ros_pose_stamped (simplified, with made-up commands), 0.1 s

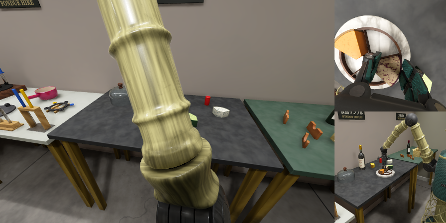R 303 -717 72, 0 0 -100, -73 -68 0, 56. Base. Head -70 32. Camera 81 -85 492, 29 -80 -53, -94 -34 0
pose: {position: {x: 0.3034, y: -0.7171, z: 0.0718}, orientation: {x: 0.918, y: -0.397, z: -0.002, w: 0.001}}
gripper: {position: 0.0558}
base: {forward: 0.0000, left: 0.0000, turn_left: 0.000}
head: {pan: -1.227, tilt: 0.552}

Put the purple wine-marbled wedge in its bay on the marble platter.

pose: {position: {x: 0.3031, y: -0.7170, z: 0.0700}, orientation: {x: 0.918, y: -0.397, z: -0.002, w: 0.001}}
gripper: {position: 0.0508}
